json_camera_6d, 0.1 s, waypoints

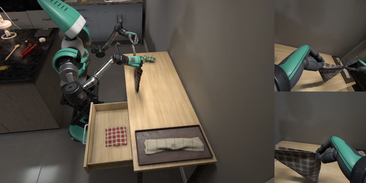R 9 -205 1188, 25 14 96, 96 -13 -23, 0, tips 16 34 126, 24 48 125, 5 51 127, -13 47 121, -28 49 109. L -22 -391 1339, 18 90 -40, -98 15 -11, 0, tips 15 -38 125, 21 -49 125, 5 -49 126, -13 -47 121, -28 -49 110. Base. Camera 1863, 0 -71 -70
{"right": {"position": [0.009, -0.205, 1.188], "rotation": [-0.089, -0.981, 0.170, 0.965, -0.127, -0.231], "gripper": 0.000, "thumb": [0.016, 0.034, 0.126], "index": [0.024, 0.048, 0.125], "middle": [0.005, 0.051, 0.127], "ring": [-0.013, 0.047, 0.121], "little": [-0.028, 0.049, 0.109]}, "left": {"position": [-0.022, -0.391, 1.339], "rotation": [0.038, -0.412, -0.910, -0.982, 0.153, -0.110], "gripper": 0.000, "thumb": [0.015, -0.038, 0.125], "index": [0.021, -0.049, 0.125], "middle": [0.005, -0.049, 0.126], "ring": [-0.013, -0.047, 0.121], "little": [-0.028, -0.049, 0.110]}, "base": [0.000, 0.000, 0.000]}

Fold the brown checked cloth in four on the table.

{"right": {"position": [0.010, -0.209, 1.171], "rotation": [-0.095, -0.970, 0.224, 0.957, -0.151, -0.247], "gripper": 0.000, "thumb": [0.018, 0.065, 0.112], "index": [0.019, 0.034, 0.119], "middle": [0.005, 0.040, 0.121], "ring": [-0.013, 0.047, 0.121], "little": [-0.028, 0.049, 0.109]}, "left": {"position": [-0.019, -0.381, 1.342], "rotation": [0.040, -0.431, -0.902, -0.980, 0.159, -0.119], "gripper": 0.000, "thumb": [0.019, -0.067, 0.113], "index": [0.019, -0.034, 0.118], "middle": [0.005, -0.040, 0.121], "ring": [-0.013, -0.047, 0.121], "little": [-0.028, -0.050, 0.110]}, "base": [0.000, 0.000, 0.000]}
